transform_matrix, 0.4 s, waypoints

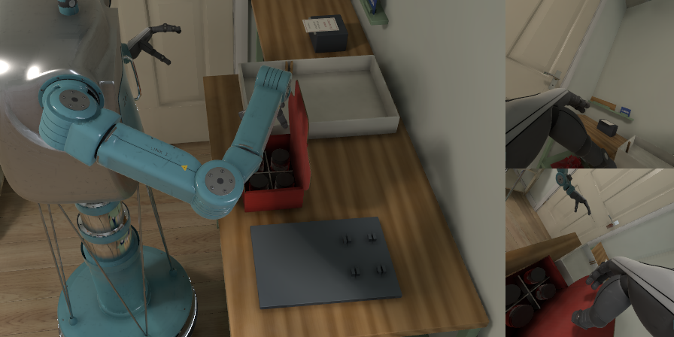R 490 -13 1053, 33 4 -94, -9 100 1, 54, tips 15 12 124, 21 81 125, 4 81 125. L 229 480 927, 95 -25 -21, -32 -85 -42, 96, tips 15 12 123, 21 -106 124, 4 -106 125. Base. Camera 276 -1109 2049, 9 68 -73, 99 -12 1
right matrix: -0.939 -0.088 0.333 0.490 -0.080 0.996 0.039 -0.013 -0.335 0.010 -0.942 1.053; gripper: 0.054; thumb: 0.015 0.012 0.124; index: 0.021 0.081 0.125; middle: 0.004 0.081 0.125
left matrix: 0.073 -0.316 0.946 0.229 -0.458 -0.853 -0.249 0.480 0.886 -0.415 -0.206 0.927; gripper: 0.096; thumb: 0.015 0.012 0.123; index: 0.021 -0.106 0.124; middle: 0.004 -0.106 0.125
base: 0.000 0.000 0.000

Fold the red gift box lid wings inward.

right matrix: -0.936 -0.113 0.333 0.491 -0.101 0.994 0.051 -0.021 -0.337 0.014 -0.942 1.052; gripper: 0.048; thumb: 0.015 0.018 0.124; index: 0.021 0.078 0.125; middle: 0.004 0.079 0.125
left matrix: 0.005 -0.367 0.930 0.241 -0.541 -0.783 -0.307 0.466 0.841 -0.501 -0.202 0.929; gripper: 0.084; thumb: 0.015 0.001 0.124; index: 0.021 -0.095 0.125; middle: 0.004 -0.095 0.125
